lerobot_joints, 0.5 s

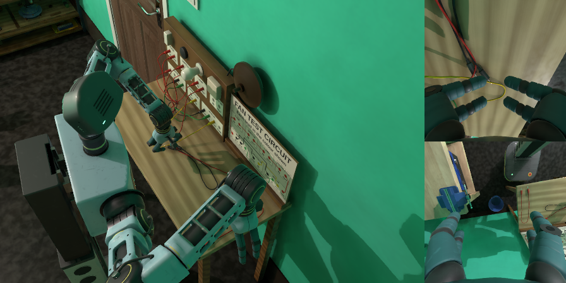R joints 23 126 4 116 -46 99 114, 315 -355 436, 0 0 -100, 0 100 0, 112, tips 19 -66 131, 19 66 131, -19 66 131, -19 -66 131. L joints 86 73 -121 134 56 -73 82, 316 283 55, 6 15 -99, -97 -22 -9, 23, tips 19 20 109, 19 -20 109, -19 -20 109, -19 20 109. Torso joints 741. Base. Camera 52 -763 1382, 26 58 -77, 92 -39 2
{"right_j1.pos": 22.5, "right_j2.pos": 126.3, "right_j3.pos": 4.5, "right_j4.pos": 116.3, "right_j5.pos": -46.1, "right_j6.pos": 98.8, "right_j7.pos": 113.8, "right_grip.pos": 100, "right_thumb_x.pos": 18.6, "right_thumb_y.pos": -65.9, "right_thumb_z.pos": 131.2, "right_index_x.pos": 18.6, "right_index_y.pos": 65.7, "right_index_z.pos": 131.2, "right_middle_x.pos": -18.6, "right_middle_y.pos": 65.7, "right_middle_z.pos": 131.2, "right_ring_x.pos": -18.6, "right_ring_y.pos": -65.7, "right_ring_z.pos": 131.2, "left_j1.pos": 85.8, "left_j2.pos": 73.4, "left_j3.pos": -121.2, "left_j4.pos": 133.9, "left_j5.pos": 56.4, "left_j6.pos": -73.0, "left_j7.pos": 81.7, "left_grip.pos": 21, "left_thumb_x.pos": 18.6, "left_thumb_y.pos": 19.8, "left_thumb_z.pos": 109.2, "left_index_x.pos": 18.6, "left_index_y.pos": -19.8, "left_index_z.pos": 109.4, "left_middle_x.pos": -18.6, "left_middle_y.pos": -20.5, "left_middle_z.pos": 109.1, "left_ring_x.pos": -18.6, "left_ring_y.pos": 20.5, "left_ring_z.pos": 109.2, "t1.pos": 740.8, "forward.pos": 0.0, "left.pos": 0.0, "turn_left.pos": 0.0}

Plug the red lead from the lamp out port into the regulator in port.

{"right_j1.pos": 22.9, "right_j2.pos": 126.0, "right_j3.pos": 4.0, "right_j4.pos": 116.8, "right_j5.pos": -46.3, "right_j6.pos": 98.6, "right_j7.pos": 113.9, "right_grip.pos": 100, "right_thumb_x.pos": 18.6, "right_thumb_y.pos": -65.8, "right_thumb_z.pos": 131.2, "right_index_x.pos": 18.6, "right_index_y.pos": 65.7, "right_index_z.pos": 131.2, "right_middle_x.pos": -18.6, "right_middle_y.pos": 65.7, "right_middle_z.pos": 131.2, "right_ring_x.pos": -18.6, "right_ring_y.pos": -65.7, "right_ring_z.pos": 131.2, "left_j1.pos": 82.3, "left_j2.pos": 66.0, "left_j3.pos": -120.5, "left_j4.pos": 123.8, "left_j5.pos": 59.1, "left_j6.pos": -78.7, "left_j7.pos": 108.3, "left_grip.pos": 21, "left_thumb_x.pos": 18.6, "left_thumb_y.pos": 20.4, "left_thumb_z.pos": 109.8, "left_index_x.pos": 18.6, "left_index_y.pos": -19.9, "left_index_z.pos": 109.3, "left_middle_x.pos": -18.6, "left_middle_y.pos": -20.5, "left_middle_z.pos": 109.0, "left_ring_x.pos": -18.6, "left_ring_y.pos": 20.4, "left_ring_z.pos": 109.2, "t1.pos": 743.4, "forward.pos": 0.0, "left.pos": 0.0, "turn_left.pos": 0.0}
